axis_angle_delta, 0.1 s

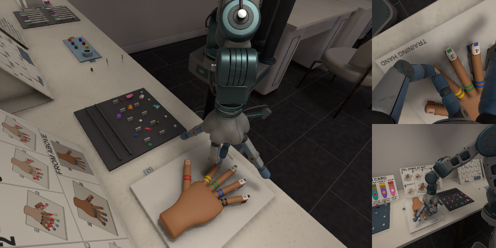R 507 276 54, -1 11 -99, 100 7 0, 3, tips 0 -11 157, 120 0 142, 0 10 157, -120 0 142. Base. Camera 860 379 510, -60 -38 -70, -61 79 9

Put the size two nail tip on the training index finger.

position: 0.0 0.0 0.0; gripper: 1.3; thumb: 0.0 -0.5 0.0; index: 0.4 0.0 -0.3; middle: 0.0 0.6 0.0; ring: -0.4 0.0 -0.4
